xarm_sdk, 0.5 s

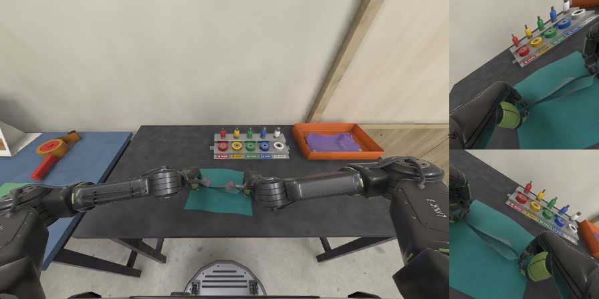R 392 -77 863, 1 15 -99, 100 -5 0, 0, tips 16 39 122, 16 57 123, 7 45 62, -10 43 56, -22 42 51. L 407 101 864, -3 -16 -99, -100 7 2, 0, tips 16 -46 121, 16 -64 124, 7 -44 65, -10 -41 58, -21 -40 53. Base. Head 0 46. Camera 102 0 1396, 70 0 -72, 0 -100 0
right.set_servo_cartesian([391.9, -77.1, 863.0, -179.9, -8.6, 87.2])
right.set_gripper_position(0)
right.move_thumb(15.9, 39.0, 122.1)
right.move_index(16.3, 56.6, 123.4)
right.move_middle(6.6, 44.8, 62.3)
right.move_ring(-9.9, 42.8, 55.6)
right.move_little(-21.7, 41.7, 50.9)
left.set_servo_cartesian([407.3, 101.3, 864.1, 179.1, -9.1, -93.6])
left.set_gripper_position(0)
left.move_thumb(15.8, -46.5, 121.4)
left.move_index(15.9, -63.7, 123.7)
left.move_middle(6.7, -43.8, 65.1)
left.move_ring(-9.7, -40.7, 58.2)
left.move_little(-21.3, -40.0, 52.6)
base.move(0.0, 0.0, 0.0)
head.move(0.0, 45.9)

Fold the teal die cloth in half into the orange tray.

right.set_servo_cartesian([394.1, -77.9, 862.2, -180.0, -8.6, 87.2])
right.set_gripper_position(1)
right.move_thumb(15.9, 43.5, 121.2)
right.move_index(16.3, 53.3, 122.5)
right.move_middle(6.5, 44.7, 63.2)
right.move_ring(-10.1, 42.4, 55.9)
right.move_little(-21.3, 41.7, 51.0)
left.set_servo_cartesian([410.0, 101.1, 863.3, 179.1, -9.1, -93.6])
left.move_thumb(15.7, -51.3, 120.5)
left.move_index(15.8, -60.9, 123.3)
left.move_middle(6.7, -44.8, 63.1)
left.move_ring(-10.7, -43.0, 55.7)
left.move_little(-21.5, -41.5, 50.8)
base.move(0.0, -0.1, 0.0)
